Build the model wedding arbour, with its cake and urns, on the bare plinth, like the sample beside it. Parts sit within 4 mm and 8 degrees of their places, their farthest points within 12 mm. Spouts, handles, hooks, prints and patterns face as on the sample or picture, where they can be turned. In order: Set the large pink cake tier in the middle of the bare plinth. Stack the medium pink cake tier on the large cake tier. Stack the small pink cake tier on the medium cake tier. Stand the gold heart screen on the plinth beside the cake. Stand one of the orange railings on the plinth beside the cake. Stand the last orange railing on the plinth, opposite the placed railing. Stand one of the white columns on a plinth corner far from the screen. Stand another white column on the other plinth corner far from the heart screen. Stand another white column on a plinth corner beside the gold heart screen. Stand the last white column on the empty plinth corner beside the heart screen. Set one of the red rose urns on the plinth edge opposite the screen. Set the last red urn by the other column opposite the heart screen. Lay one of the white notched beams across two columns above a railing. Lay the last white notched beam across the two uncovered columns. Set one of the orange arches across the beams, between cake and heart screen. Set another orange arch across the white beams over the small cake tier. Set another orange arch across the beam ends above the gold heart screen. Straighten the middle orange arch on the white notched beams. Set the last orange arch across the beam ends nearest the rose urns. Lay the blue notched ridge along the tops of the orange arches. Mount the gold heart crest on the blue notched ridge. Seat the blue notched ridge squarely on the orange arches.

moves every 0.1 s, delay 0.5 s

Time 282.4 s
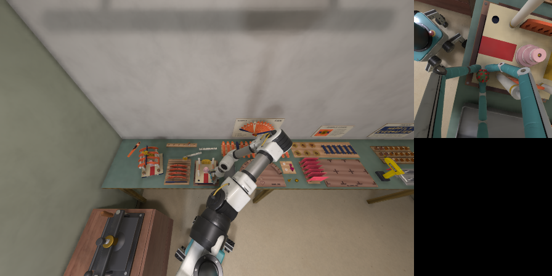C553 R511780349472596497526511596011t500489698i509506697m487506697e583637342 E441553

R498504498
R497505498
R497507498
R498499499
Rt499506498m513494496
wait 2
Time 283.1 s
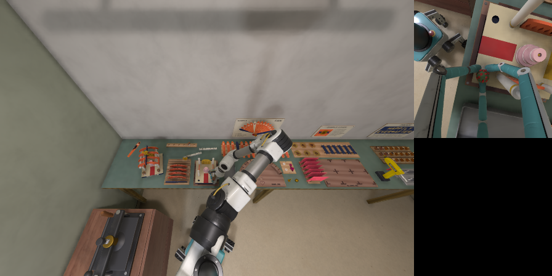C553 R512780349471596497526511596011t500490698i509506697m487506697e583637342 E441553

R498500498
hold
R497500498
R497501498
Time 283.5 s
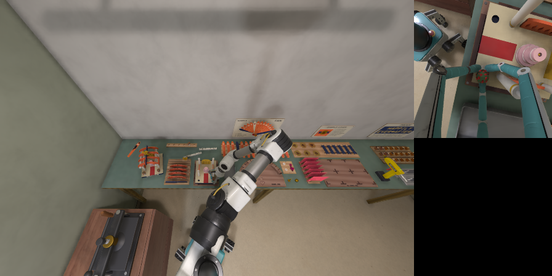C553 R512780349472596497526511596011t500489698i509506697m487506697e583637342 E441553

hold
R497502498t499506497i491496497m514494495
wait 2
R497501498
hold
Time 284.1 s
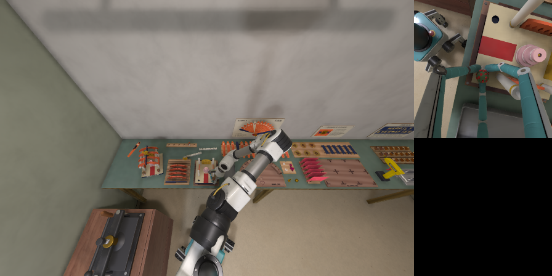C553 R511780349472596497526511596011t500489698i509506697m487506697e583637342 E441553

hold
hold
hold
hold
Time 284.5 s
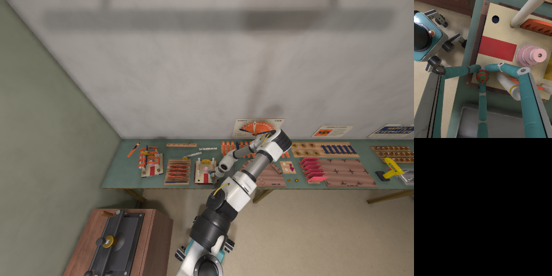C553 R511780349472596497526511596011t500489697i509505697m488506697e582638343 E441553

R497499498500500499500
R497498498500500498500
R497498498500500497500
R497498498500500496500
R497498498500500495500t499502500i496499499m510496497
R498498498500500495500t499502500
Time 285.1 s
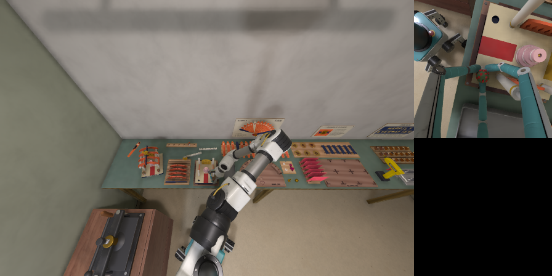C553 R511780349472596497526511596011t500489697i509505697m488506697e582638343 E441553

R498498498500500495500t499503500
R499498498500500495500m509495497
R498498498500500495500i494500498m508495497
R498498499500500495500
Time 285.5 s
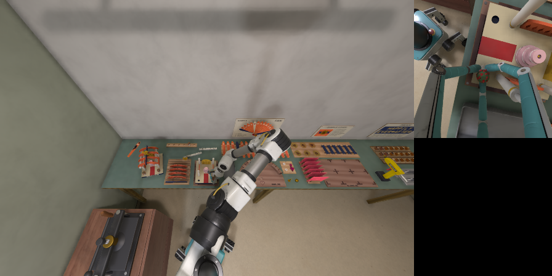C553 R511780349474597497526510596011t500489697i510505697m488507697e582637343 E441553

R498499498500500495500
R499499498500500495500
R499498498500500495500
R499498499500500495500
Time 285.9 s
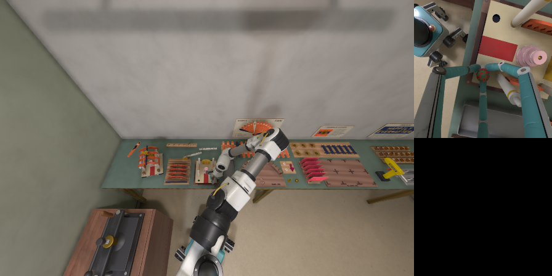C553 R511780348481598497526509596012t500488699i511505698m489507697e580638345 E441553

R499498499500500495500
R499499499500500495500
R499499499501500495500
R499499499501500495500
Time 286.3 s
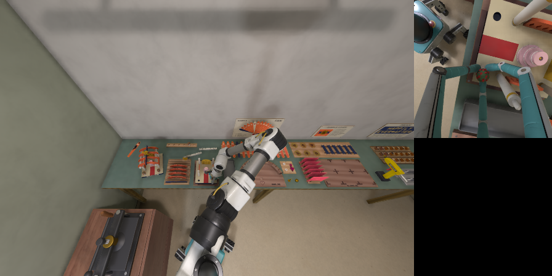C553 R511780348486599496527507596012t500488699i510506698m488507697e579640347 E441553

R499499498500500496500
R499499498500500496500m508495497
Rt500504498
hold
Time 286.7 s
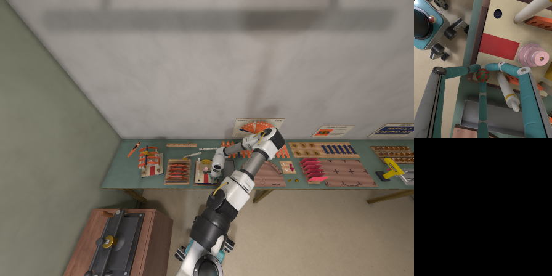C553 R512779348491600496527506596012t500488699i510506698m488507697e578641348 E441553

R500499499
hold
hold
hold
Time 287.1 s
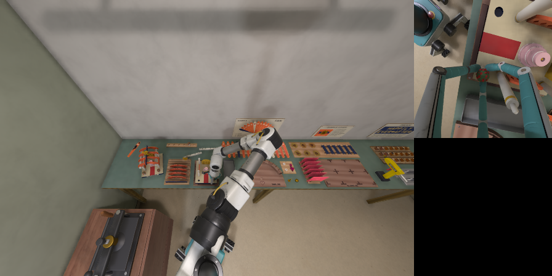C553 R512779348496600497527504596012t500488699i510506698m488506697e577643349 E441553

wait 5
R501499499
R503499499
hold
R502500499
R501501499
R500503499t500503499i493500498m508494497
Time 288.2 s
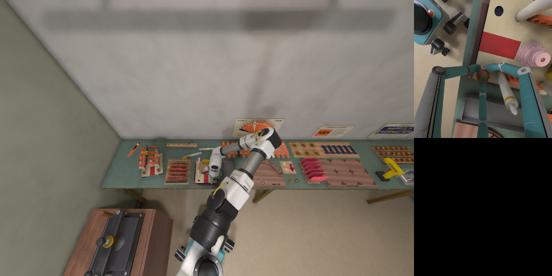C553 R512779348497600497527504596012t500489698i510506698m488506697e577643350 E441553

R500504499
R499504499
R500504498
R500498499m508496497
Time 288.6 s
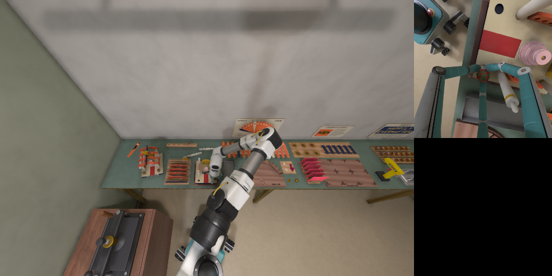C553 R513780349497600497527504596012t500489698i510506698m488506697e577643350 E441553

hold
hold
Ri495498498
hold
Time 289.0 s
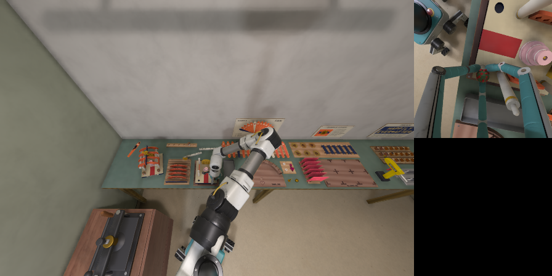C553 R513781349497600497527504596012t500488698i510506698m487505697e576644350 E441553

Rm509497497
R499499498i495499499
R499501498
R499504498
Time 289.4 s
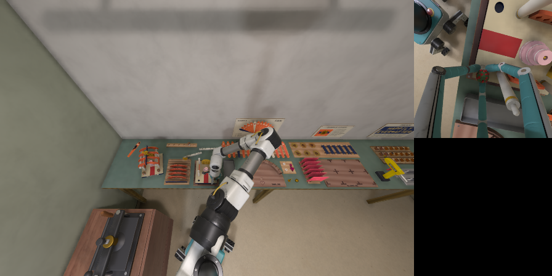C553 R513781349497600497527504596012t500488698i509507698m487506697e576643350 E441553

R499505498i494498498
R499505498
hold
hold
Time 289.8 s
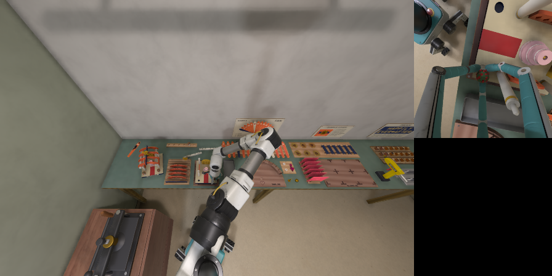C553 R513781349497600497527504596012t500488698i510506698m488506697e576643350 E441553

hold
Ri495498499m507496498
Rt500501499i498499499m503498499
Rt500499500i500501500m499500500
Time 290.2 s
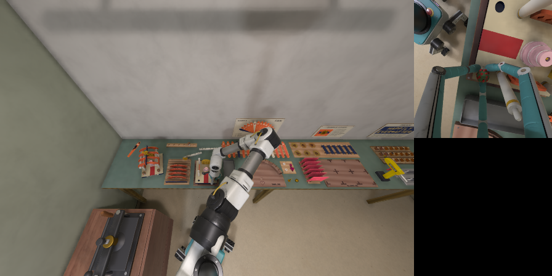C553 R513782349497600497527504596012t500488698i510506698m488506697e576644351 E441553

Rt500499500i501501500m499501500
Rt500498500i502501500m499501500
Rt500497500i502501500m499501500
Rt500495500i505503500m496502500
Rt500491501i508505501m493505501
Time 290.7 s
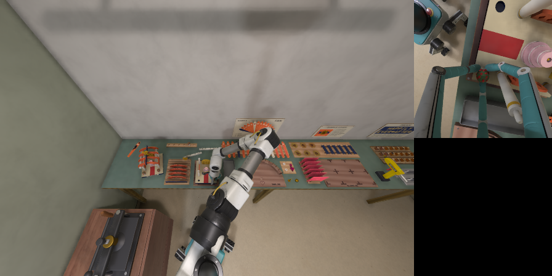C553 R513783349497600497527504596012t500488698i510506698m488506697e575645351 E441553

Rt500492501i508504501
Rt500494501i506503501m496503502
Ri505503501m497502502
Rm497502502
